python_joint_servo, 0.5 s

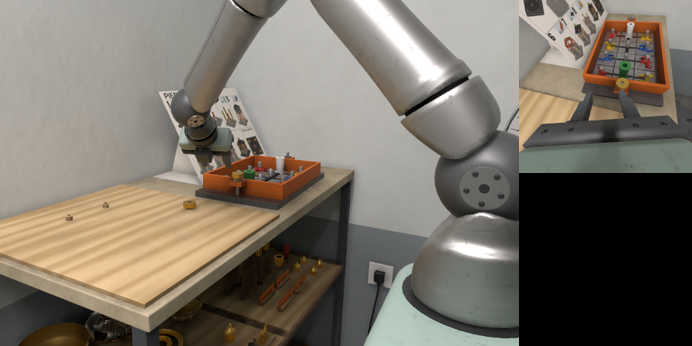R joints 3 36 -11 101 -70 39 -62, 609 -262 113, 23 -73 -64, -95 -31 0, 48. Torso joints 476. Base. Camera 52 559 328, 46 -86 -24, -88 -47 1
arm.servo_j([0.048, 0.630, -0.188, 1.763, -1.219, 0.683, -1.090])
arm.gripper.move(0.048)
torso.move(0.476)
base.move(0.000, 0.000, 0.000)

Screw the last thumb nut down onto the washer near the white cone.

arm.servo_j([-0.050, 0.739, -0.137, 1.637, -1.100, 0.855, -1.040])
